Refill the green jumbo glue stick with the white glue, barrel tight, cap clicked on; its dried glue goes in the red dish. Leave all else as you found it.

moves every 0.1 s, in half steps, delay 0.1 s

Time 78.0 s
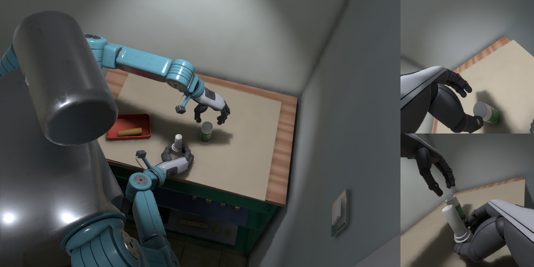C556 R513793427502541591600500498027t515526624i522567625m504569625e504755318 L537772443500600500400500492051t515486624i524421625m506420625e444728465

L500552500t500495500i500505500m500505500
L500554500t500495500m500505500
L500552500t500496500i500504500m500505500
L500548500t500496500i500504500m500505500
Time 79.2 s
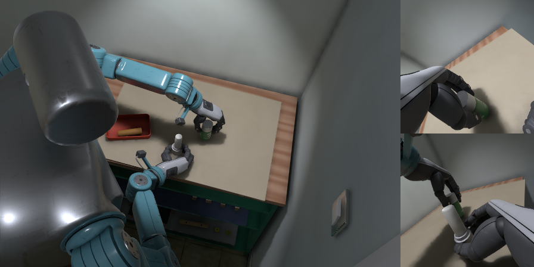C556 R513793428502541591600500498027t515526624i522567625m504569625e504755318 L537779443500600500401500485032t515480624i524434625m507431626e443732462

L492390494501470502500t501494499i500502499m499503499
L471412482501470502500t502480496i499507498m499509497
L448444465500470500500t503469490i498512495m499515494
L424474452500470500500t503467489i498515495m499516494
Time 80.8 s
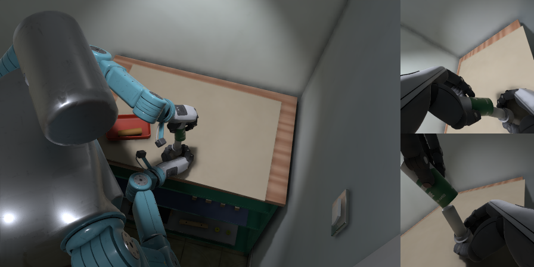C556 R513793428502541591600500498027t515525624i522567625m504569625e504755318 L514762427494596529408505461026t515476624i524437625m506433625e449733459

L502502493540524512500t502468489
L501500496523514507500
hold
hold
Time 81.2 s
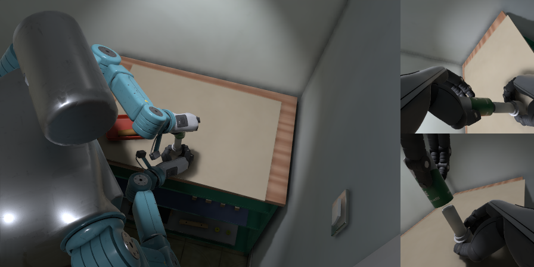C556 R513793428502541591600500498027t515525624i522567625m504569625e504755318 L514762427493588547404507472026t515476624i524437625m506433625e454732457

L500502500500500500500
hold
hold
L497524497
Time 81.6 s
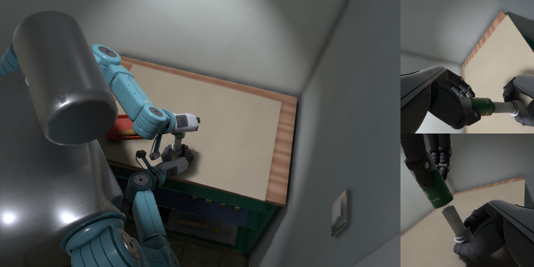C556 R513793428502541591600500498027t515525624i522567625m504569625e504755318 L514762427493588547404507473026t515476624i524437625m506433625e453732457

L494548496e489510498
L495558497
L497556499
L497546499
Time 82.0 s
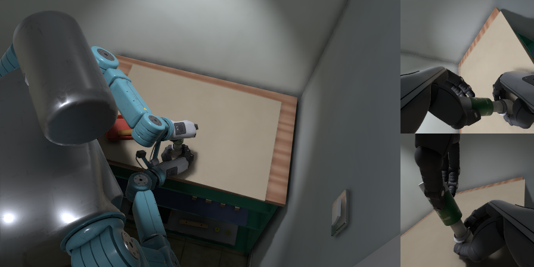C556 R513793428502541591600500498027t515525624i522567625m504568625e504755318 L514772427492588547404506472026t515476624i524437625m506433625e451734457

L500532500
L500524500
L500518500
L500510500t501468488m500516494
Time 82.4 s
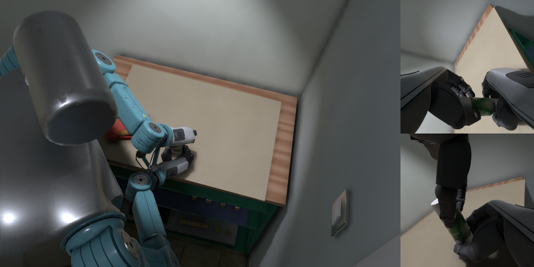C556 R513793428502541591600500498027t515525624i522567625m504568625e504755318 L513779427493588547404506472026t515476624i524437625m506433625e449736456

hold
hold
Lt501483496i499507498m500508497
Lt501500500i500500501m499500500
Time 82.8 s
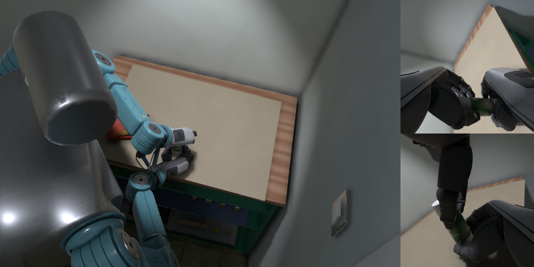C556 R513793427502541591600500498027t516525624i522567625m504568625e504755318 L514779427493588547404507472026t513476624i524437625m506433625e449737455

L500502500501500502500t501501500i500499500m499499500
Lt501501500i500498500m500499500
Lt501501500i500498500m500498500
Lt501502500i500497500m500497500
Lt501507500i500489500m500491500
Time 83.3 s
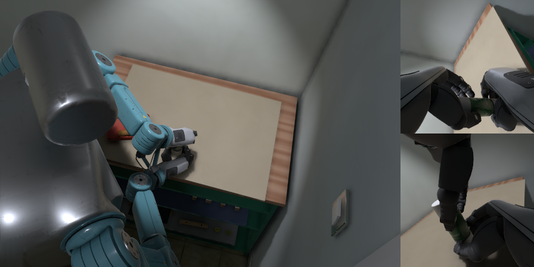C556 R513793428502541591600500498027t516525624i522567625m504568625e504755318 L514779427492588547404506472031t514479624i524435625m506431625e449737455

Lt501507500i500488500m501491500
Lt501504500m501494500
hold
Li500498500
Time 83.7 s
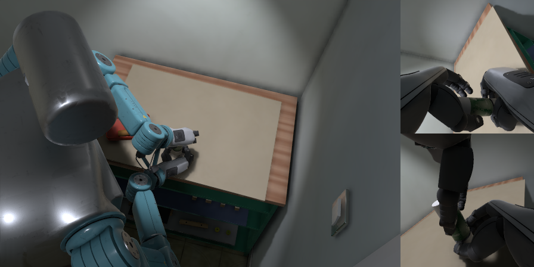C556 R513793427502541591600500498027t516525624i522567625m504568625e504755318 L514779427492588547404506472048t515485624i524423625m506422625e449737455

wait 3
L500498500
hold
L499498503492490494500
L500500506475470487500
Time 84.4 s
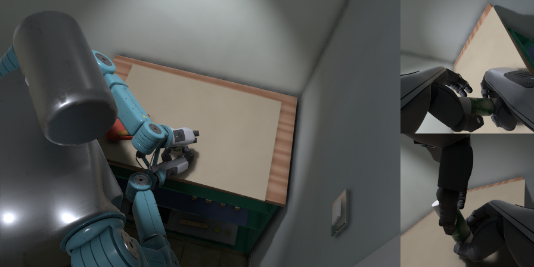C556 R513793427502541591600500498027t516525624i522567625m504568625e504755318 L514779427492588546404507472048t515485624i524422625m506422625e448737455

L499500509463456483500
L498500511460452482500e474512498
L498502511460452482500t500495500i500505500m500505500
L498502511460452482500
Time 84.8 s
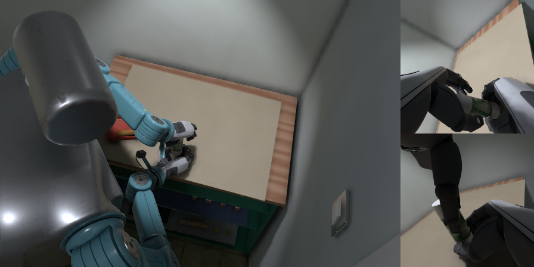C556 R513793427502541591600500498027t516525624i522567625m504568625e504755318 L513779428494598519419506442048t515485624i524422625m506422625e443740455

L497502510468462486500t500495500i500505500m500505500
L499500504485482492500t500496500i500505500m500505500
Lt500496500i500505500m500505500
Lt500496500i500505500m500505500
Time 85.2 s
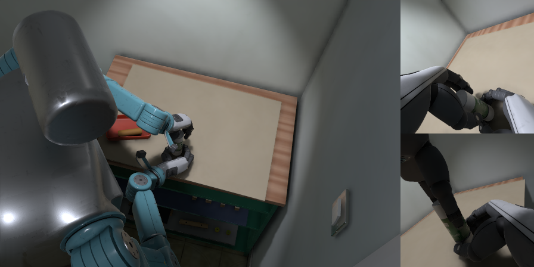C556 R513793428502541591600500498027t516525624i522567625m504568625e504755318 L513780428500600500434500425036t516479624i524429625m506429625e439742454

Lt500496500i500505500m500505500
Lt500501500i500505500m500501500
Li500506500m500499500
Lt500495499i499502499m500503499
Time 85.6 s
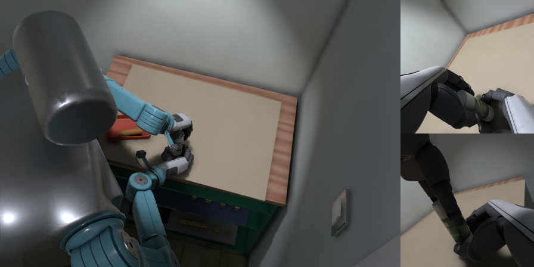C556 R513793428502541591600500498027t516525624i522567625m504568625e504755318 L513780428500600500434500425030t516478625i524434626m506432626e439742454

Lt501481496i499507498m500509497
R501500502500498500500 L500500500500502500500t501477494i498508497m499511496
R503500501500490500500 L500500500500526500500t502476493i498510497m499511496
R503500501500480500500 L500500500500558500500t502476493i498511497m499512496
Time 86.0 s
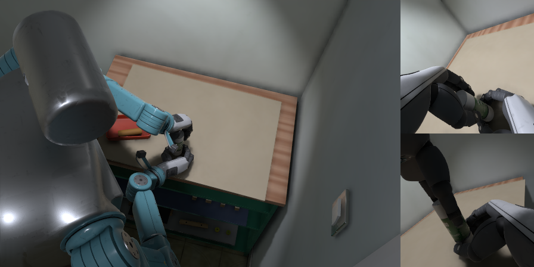C556 R513793428501541591600500499027t516525624i522566625m504568625e505755318 L513780428500600500432500427027t515476624i524435625m506433625e438741455

R504500501500470500500 L498500501500586500500t502475492i498512496m500512495e455446566
R504500501500462500500 L497500499500604500500t502472491i498514496m500514495
R506502500500460500500 L498502501498612501500t502469489i498516495m500515494
R506500500500462500500 L500502500498612501500t502468488i498516494m500516493
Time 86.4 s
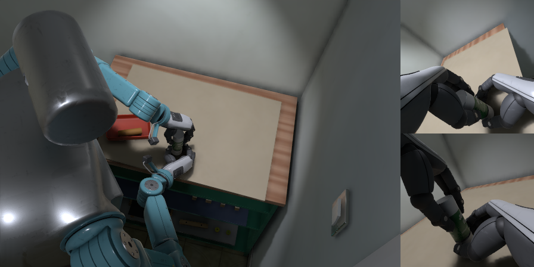C556 R513793428480542589597500522027t516525624i522566625m504568625e515751313 L513780428499600501401499485027t516476624i523435625m506433625e429728469

R504500501500464500500 L500502500497602499500i498516494e509424545
R504500501500468500500 L501500502497592499500
R505500503500470500500 L501500504498584501500
R503500503501472502500 L501500504500582500500
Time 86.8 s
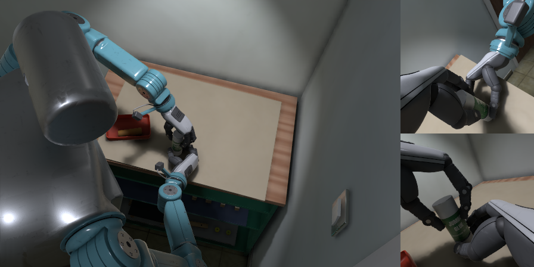C556 R513793428458542581589500546027t516525624i522566625m504568625e522747312 L513780428499600501416499554026t516475624i524435625m506433625e433715476

R503500503501472502500t503533488m501490497 L501500504500584500500
R503498503502468499500 L503500501498592501500
R503500503500464500500 L502500499498602501500
R503502503500462500500 L502500499500610500500
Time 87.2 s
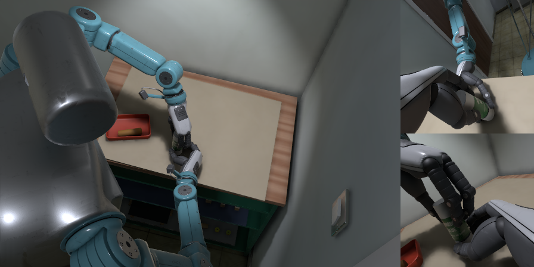C556 R513793428443541571578500562027t516525624i522567625m505568625e522748312 L513780428500600501457499590026t516475624i524435625m506433625e441714474

R503502503500460500500 L502500499500614500500
R501502502500460500500 L502500499498616501500e597492448
R501500504500460500500 L502500499498614501500
R499500504500464500500 L502500499500606500500t501483496i499508498m500508497e581478445
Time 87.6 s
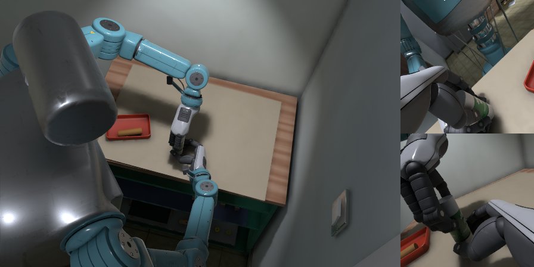C556 R514793428423541549554500584027t516525624i522566625m505568625e519748322 L513780428500600500547500588026t516475624i524435625m506433625e464714462

R499500504500468500500 L500500500503592501500t500501500i500501500m500501500
R499500504500478500500 L500498500503564501500i500499500m500499500
R499500503500490500500 L500500500501530502500t500501500i500498500m500499500
L500500500t500501500i500498500m500498500
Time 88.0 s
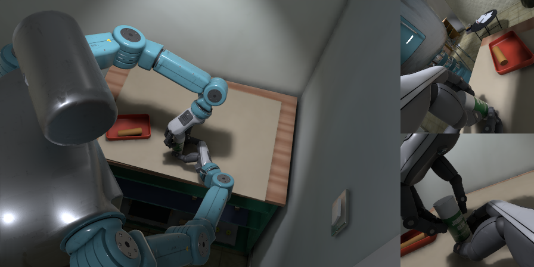C556 R514793428415541533537500593027t516525624i522566625m505568625e519743332 L513780429500600500587500549030t516478624i524434625m507432625e473711455

R498500501 Lt500502500i500497500m500497500
R498500501500506500500 L500500500500484500500t499507500i499490500m500491500
R499502498500516500500 L500500500500456500500i499490500m500491500
R499502496500526500500 L500500500500426500500m500494500
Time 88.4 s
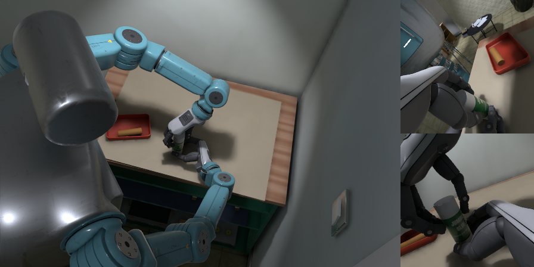C556 R513793428416541534538500593027t516525624i522566625m505568625e519743331 L513780428500600500585500552037t516480624i524429625m507428625e473712456

R499500496500534500500 L500500500502404499500i500497500e437506551
R496500495500538500500 L500502500500394500500
R496500495500538500500 L500500500500392500500
R494502496500536500500 L498500501500392500500e409500550
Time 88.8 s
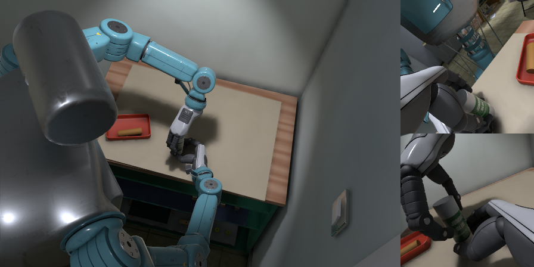C556 R514793428428542555561500579027t516525624i522566625m505568625e517750316 L513780428500600501527499596048t515485624i524422625m507422625e456714468

R495498497501536502500 L500500500499396498500
R495498497503534501500e552470491 L500500500499402498500
R497498497503532501500e546472504 L500500500499408498500
R499502496500530500500 L499500498497414499500
